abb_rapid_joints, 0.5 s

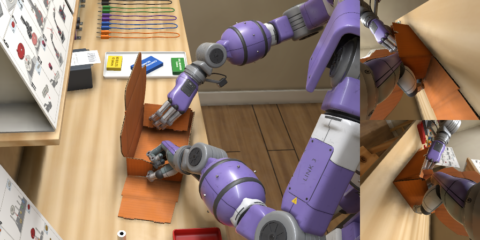R joints 42 44 -49 100 73 -31 -84, 482 -92 34, 64 14 -76, -11 99 8, 39, tips 15 22 124, 20 76 125, 4 76 125, -12 73 121. L joints 31 41 -52 110 1 -34 -29, 462 103 16, 77 21 -61, -19 98 9, 0, tips 18 -40 106, 19 -54 107, 7 -45 63, -10 -43 56. Torso joints 481. Base. Camera 176 978 909, 18 -76 -62, -97 -26 4
T_ROB_R: MoveAbsJ [42.0,44.3,-49.5,100.3,72.6,-30.6,-83.9], vmax, fine, tool0;
T_ROB_R: g_MoveTo 38.9;
T_ROB_R: Set_thumb [15.2,22.2,123.8];
T_ROB_R: Set_index [20.5,76.3,125.5];
T_ROB_R: Set_middle [4.4,75.9,125.0];
T_ROB_R: Set_ring [-12.3,73.3,121.4];
T_ROB_L: MoveAbsJ [31.3,40.9,-51.7,110.2,0.7,-33.9,-28.9], vmax, fine, tool0;
T_ROB_L: g_MoveTo 0.0;
T_ROB_L: Set_thumb [18.3,-40.1,105.9];
T_ROB_L: Set_index [18.9,-54.2,107.1];
T_ROB_L: Set_middle [6.9,-45.0,62.7];
T_ROB_L: Set_ring [-10.0,-43.4,56.0];
Set_torso [480.9];
Set_base [0.0,0.0,0.0];

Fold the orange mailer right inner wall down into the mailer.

T_ROB_R: MoveAbsJ [39.3,44.6,-49.4,100.9,63.1,-25.4,-84.5], vmax, fine, tool0;
T_ROB_R: g_MoveTo 15.4;
T_ROB_R: Set_thumb [15.2,30.7,122.8];
T_ROB_R: Set_index [20.5,68.0,124.7];
T_ROB_R: Set_middle [4.4,69.0,125.0];
T_ROB_R: Set_ring [-12.2,67.5,121.4];
T_ROB_L: MoveAbsJ [31.3,40.7,-51.7,109.5,0.5,-33.7,-28.9], vmax, fine, tool0;
T_ROB_L: Set_thumb [18.9,-58.0,92.0];
T_ROB_L: Set_index [22.8,-37.3,95.0];
T_ROB_L: Set_middle [6.8,-44.3,63.2];
T_ROB_L: Set_ring [-10.0,-43.5,56.0];
Set_base [0.0,-0.1,0.0];
